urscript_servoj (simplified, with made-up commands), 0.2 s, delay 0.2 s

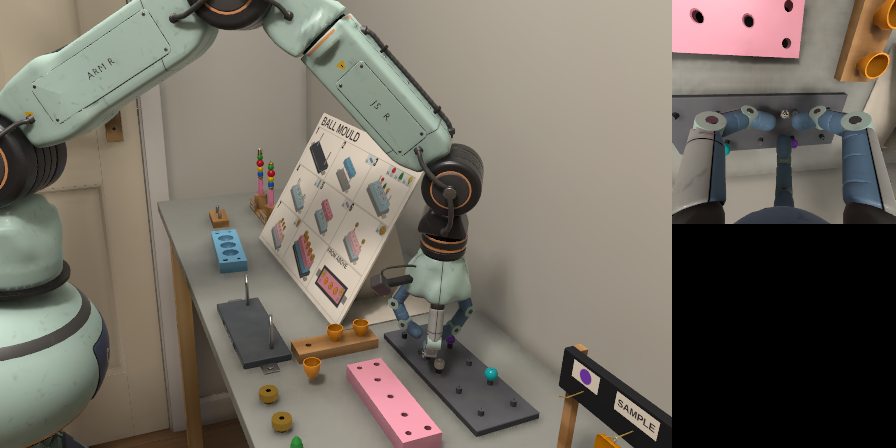R joints 26 42 86 13 48 -99, 491 -221 42, 0 12 -99, 45 89 11, 22, tips 0 -19 132, 16 9 133, -17 10 133. Torso joints 260. Base. Camera 82 -896 514, 34 87 -35, 93 -36 1
servoj([0.4529, 0.7390, 1.5014, 0.2346, 0.8338, -1.7193])
rq_move(216)
set_thumb([0.000, -0.019, 0.132])
set_index([0.016, 0.009, 0.133])
set_middle([-0.017, 0.010, 0.133])
set_torso([0.260])
set_base([0.000, 0.000, 0.0000])

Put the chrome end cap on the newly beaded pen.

servoj([0.4470, 0.7607, 1.5044, 0.2398, 0.8069, -1.7215])
